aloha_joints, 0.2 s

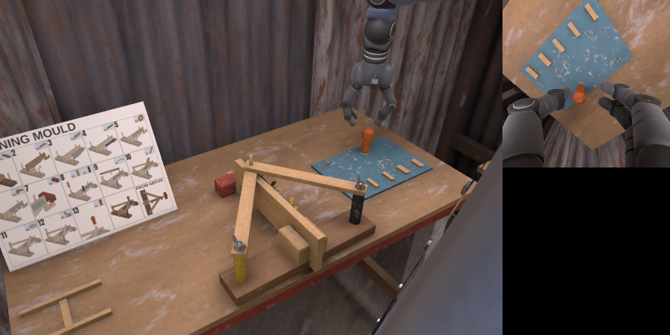R joints 98 62 -117 83 -71 6 69, 764 -638 969, 0 1 -100, 75 66 0, 48, tips 0 -36 176, 15 34 178, -15 34 178. Torso joints 832. Base. Camera 58 247 1593, 67 -45 -59, -58 -82 -3
[1.719, 1.087, -2.037, 1.443, -1.245, 0.109, 1.213, 0.31, 0.000, -0.036, 0.176, 0.015, 0.034, 0.178, -0.015, 0.034, 0.178, 0.832, 0.000, 0.000, 0.000]

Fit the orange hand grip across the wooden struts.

[1.679, 1.078, -2.033, 1.353, -1.215, 0.111, 1.237, 0.32, 0.000, -0.036, 0.176, 0.015, 0.035, 0.178, -0.015, 0.035, 0.178, 0.837, 0.000, 0.000, 0.000]
